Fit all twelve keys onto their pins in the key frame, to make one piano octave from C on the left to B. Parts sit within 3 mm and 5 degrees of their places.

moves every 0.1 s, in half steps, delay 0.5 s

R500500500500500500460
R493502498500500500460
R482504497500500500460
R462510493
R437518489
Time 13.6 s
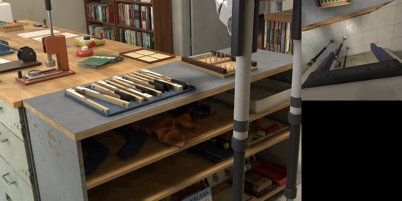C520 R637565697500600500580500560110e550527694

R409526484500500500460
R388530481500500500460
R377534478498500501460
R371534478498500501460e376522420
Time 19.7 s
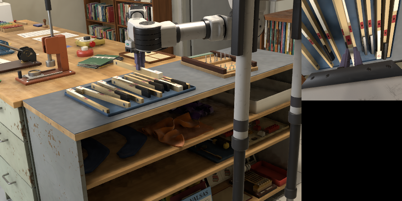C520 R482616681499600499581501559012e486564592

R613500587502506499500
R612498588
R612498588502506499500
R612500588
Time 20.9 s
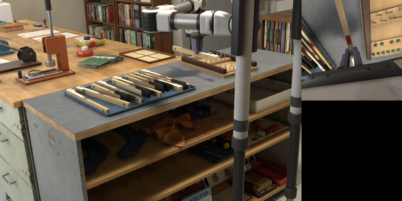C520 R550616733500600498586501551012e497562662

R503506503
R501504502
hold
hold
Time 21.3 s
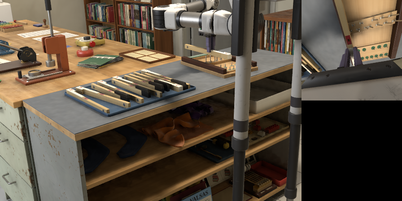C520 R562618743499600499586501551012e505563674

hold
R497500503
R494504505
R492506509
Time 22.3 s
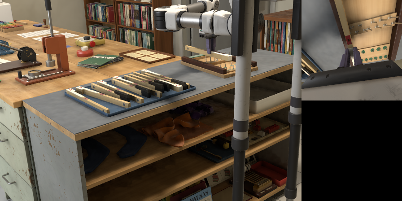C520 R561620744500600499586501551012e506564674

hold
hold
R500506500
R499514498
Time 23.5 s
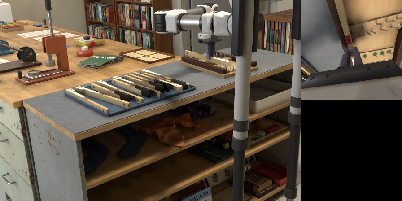C520 R561628745500600499586501551012e506567674

R500500500
hold
hold
R500488500
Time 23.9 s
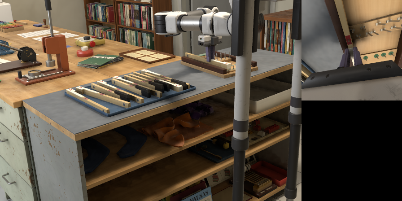C520 R561630744500600499586501551019e506568674

R497474500500500500504
R479458492
R454450481
R418460468500496500500
R392478456500494500500
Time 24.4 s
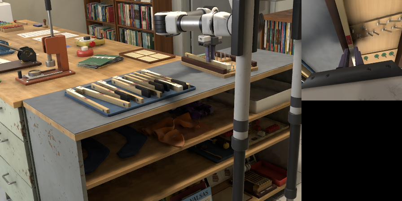C520 R561630744500600499586501551016e506568674

R374494448500494500500e442500407
R373498447500494500500
R372500448500492500500
R372500448500492500500
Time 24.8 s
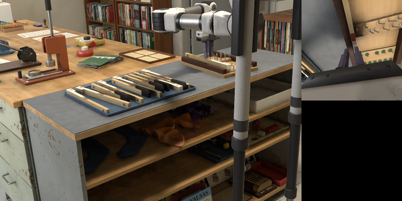C520 R555621742500600499586501551020e501563668

R373510447500492500500
R379520450498494501500
R401536460498496501500e487526440
R427546471e493530458
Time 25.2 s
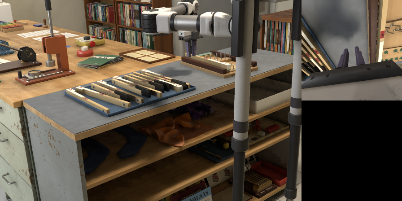C520 R530620732500600500583500555020e490563649

R459544483501498502500
R482532492
R497516500
R500508500500500500500
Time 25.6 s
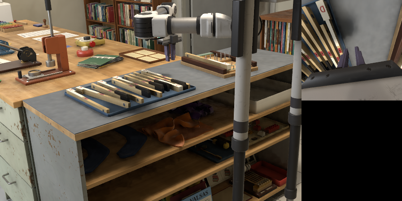C520 R505622721500600499581500559020e485565633

hold
R500502500
hold
hold
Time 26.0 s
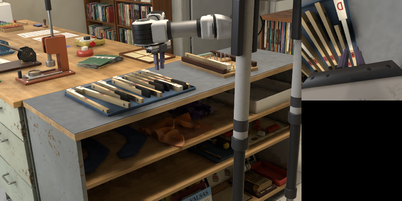C520 R497630718499600500580501560020e485569629

R500500500500500500480
hold
hold
hold
hold
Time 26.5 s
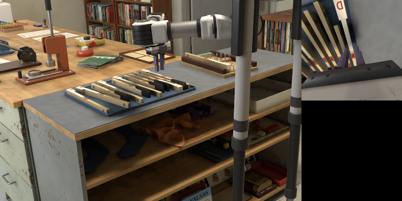C520 R497631718500600500580500560020e485569630

hold
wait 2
R495500497
R485500489
R476504481
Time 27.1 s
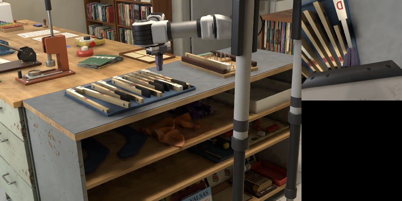C520 R497631718500600500580500560000e485569630

R472514477
R476522481
R485526489
R495522497
R500514500
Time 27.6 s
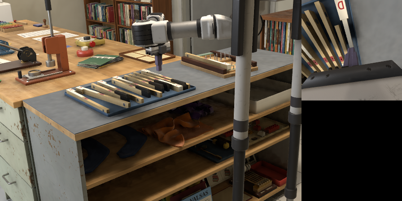C520 R496631717499600500580500560000e484569627

R500506500
R499502498
R497502497
R495502497
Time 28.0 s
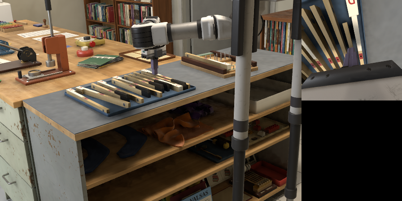C520 R492635714500600500580500560000e484571625

hold
hold
R499496498
R499484498
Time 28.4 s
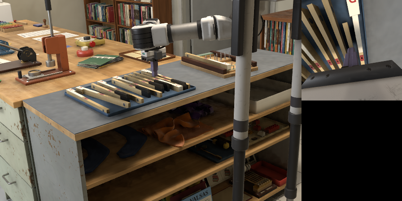C520 R491636714500600500580500560000e484572624

R508474506
R522474516
R531482523500500500521
R530492522
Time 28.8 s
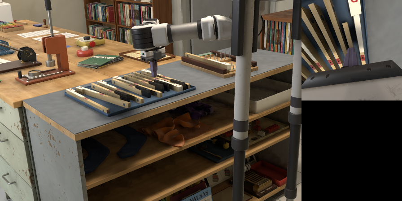C520 R491636713500600500580500560000e484571624

R520498517
hold
R503500503
hold
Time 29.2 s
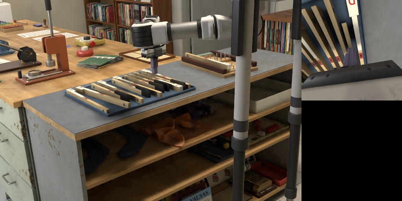C520 R493632715499600500580500560000e484569627

hold
hold
hold
hold
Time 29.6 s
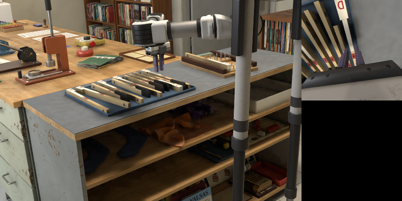C520 R497631718500600500580500560021e485569629

R500506500
R500514500
R500524500
R500530500
R500524500
R500516500
R500508500
R502506499500500500479
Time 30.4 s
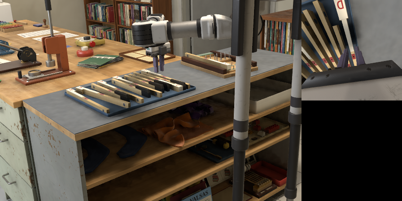C520 R497633718500600500580500560021e485570629

hold
hold
hold
hold
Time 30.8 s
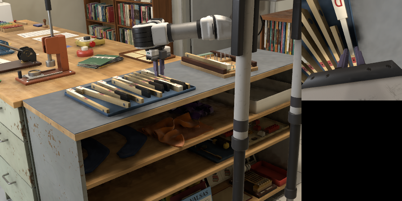C520 R497637718500600500580500560021e485572629

hold
hold
R500488500
R500474500
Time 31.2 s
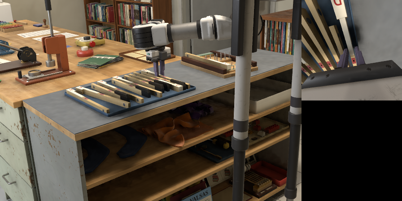C520 R497638718500600500580500560013e485572629

R500454500e498484501
R501440502
R510432505499492498500
R521434508499482498500
R537446515499464498500
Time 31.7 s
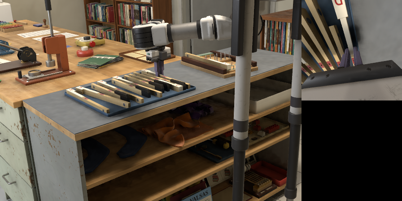C520 R497636718500600500580500560012e485571629

R550458523500448500500
R559472525498428501500
R563482527500412500500
R566492527499400498500e510502542
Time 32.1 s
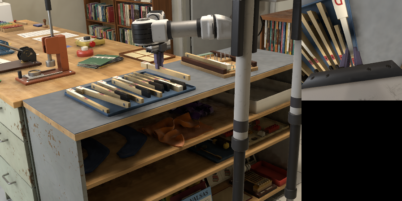C520 R498624718500600500578500563012e485565630

R568496528499394498500
R568500528500392500500
R568500528500392500500
R566500527502392499500
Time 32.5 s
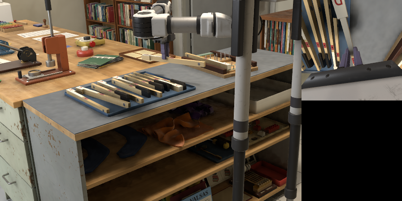C520 R508617723499600499546501589012e486562637

R566500527502392499500
R566500527500392500500
R566498530500392500500e525504553
R566498530500392500500
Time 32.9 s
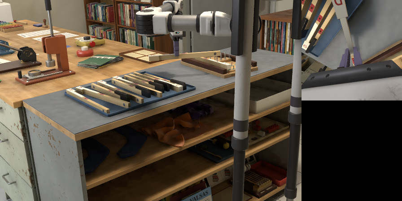C520 R522616729499600499474500597012e489561647

R566500527500394500500
R566502527500400500500
R566500527502410499500
R568500528502426499500
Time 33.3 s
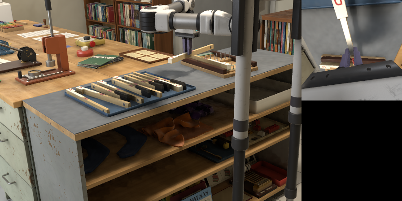C520 R535616734500600500415500553012e494561657

R566500527500444500500
R565504528500466500500
R561508527500482500500
R546512519
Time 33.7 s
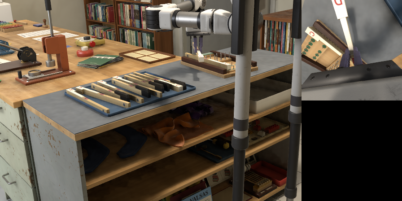C520 R549616740499600499401499484012e500561667

R528512510
R512510505
R504506502
R501504502
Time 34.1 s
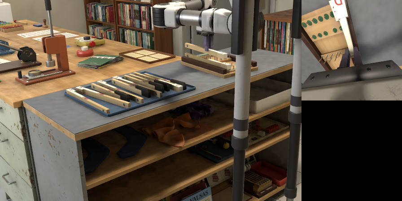C520 R562617746500600499413500451012e507560676

R500502500501498502500
R500500500
hold
hold
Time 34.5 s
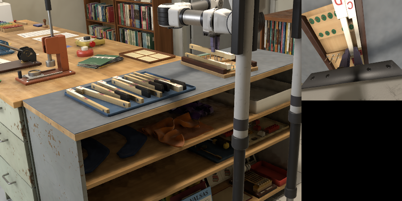C520 R567619748500600499414500450012e510561679

R498502501
R497508503500498500500
R497510503
R498508501
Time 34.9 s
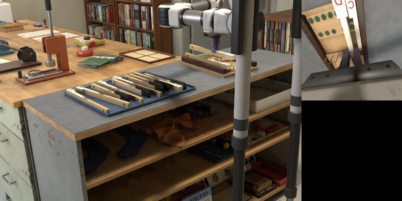C520 R567619748499600500414499449012e510561679

R500508500
R500510500
R500508500
hold
hold
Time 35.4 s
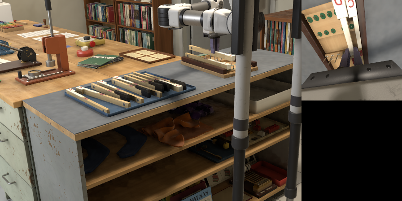C520 R567621748499600500415499448012e510562679

hold
R500506500
R500516500
R500522500
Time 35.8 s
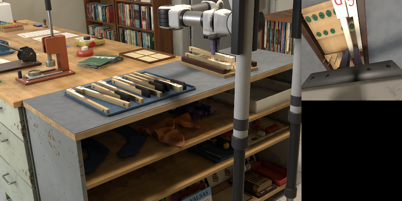C520 R567622748499600500414499448012e510563679

R500524500
R500520500
R500518500
R498514501
R499510498500500500510
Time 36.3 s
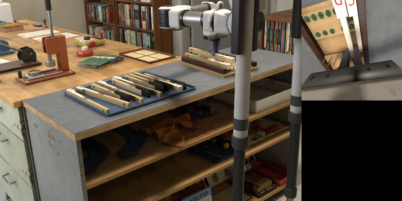C520 R567625748499600500414499448012e510564679

R499504498500500500504
hold
hold
R500500500
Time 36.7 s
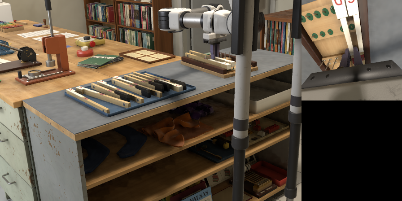C520 R567629748499600500414499448012e510566679

hold
hold
hold
hold
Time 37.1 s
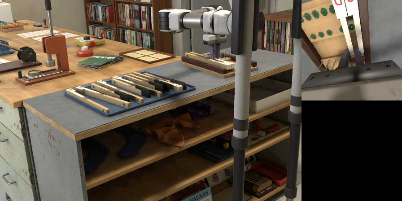C520 R567629748500600500414499449022e510566679

R500488500
R497476500500500500508
R482458489
R460448476
R428456457
R403476441500498500500
R387494432
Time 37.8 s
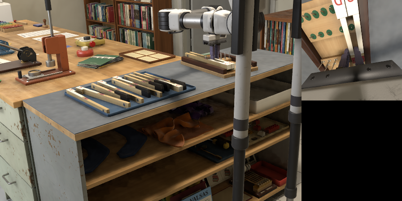C520 R567628748499600500414499448016e510565679

R384498429e436504394
R383500427499498498500e445506392
R381500429e452506388
R383500430500496500500e462502393
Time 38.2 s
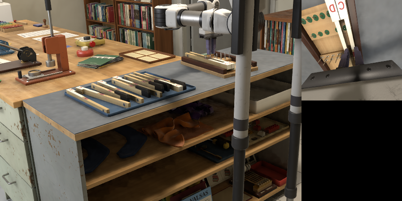C520 R557620742499600500414499448016e501561668

R384500429
R384500429498496501500
R381500429
R381500429
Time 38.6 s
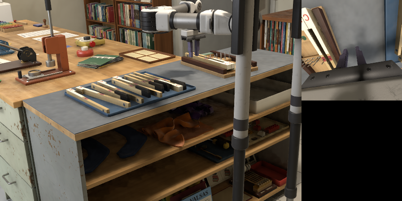C520 R533619728500600500415500447024e489561646

R381500429500498500500
R384500429500496500500
R383500430e503504425
R383500430498496501500e506506434
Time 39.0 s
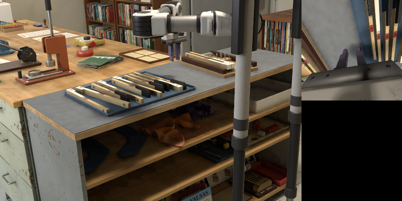C520 R510619713500600500416500445024e484561625

R381500429
R383502427498496501500
R383500427
R383500430501498502500
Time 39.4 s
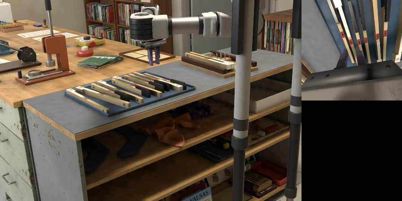C520 R486619699500600500417500444024e484561607

R383500430501498502500
R383500430
R381502429498498501500
R383508430
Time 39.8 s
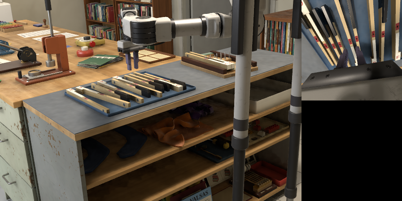C520 R462619684500600499419500442024e485561597

R389518435
R410534446501498502500
R433546460
R462542478
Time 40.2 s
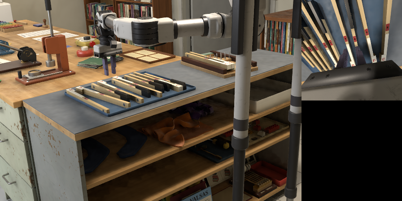C520 R439619670500600500419500441024e486561594

R482530492
R497518500498500501500
R501510502
hold
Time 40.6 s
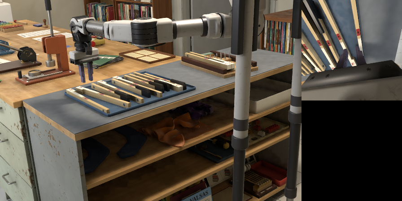C520 R418624657501600500420501440024e485564598

hold
hold
R500508500
R502516499
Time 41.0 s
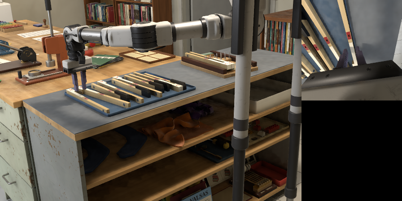C520 R415629655500600499420500440024e485566599

R503530497
R500536497498502501500
R500532497
R500520500
R500512500
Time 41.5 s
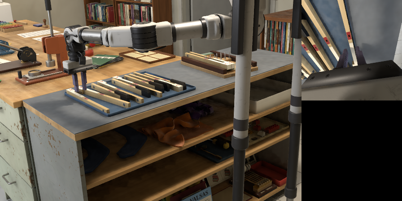C520 R415631655500600499420500440024e485567599

R500508500500500500476
hold
hold
hold
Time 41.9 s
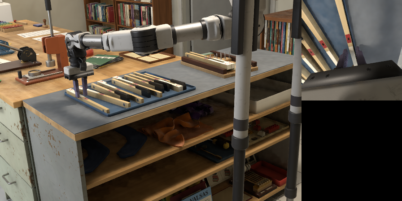C520 R415637654499600499420499441024e485569599

hold
hold
R500498500
R500488500
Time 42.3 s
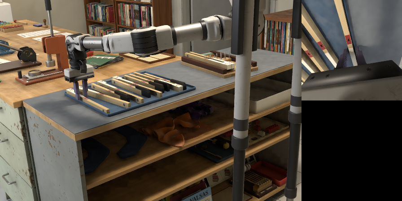C520 R415638655499600499420499441024e485570599

R500474500
R501448502
R507426505
R534416521500506500500
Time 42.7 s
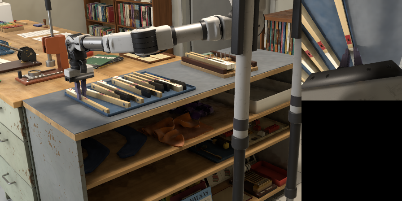C520 R415638654499600499420499441012e485570599

R566422538502514499500e503468476
R593446557500526497500e507482475
R608472565499538498500
R616494571499552498500
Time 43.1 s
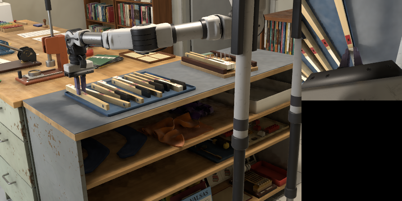C520 R416629655499600499420499441012e485565598

R617498573499564498500
R620500573500578497500
R620500573500586497500
R620502573502590499500
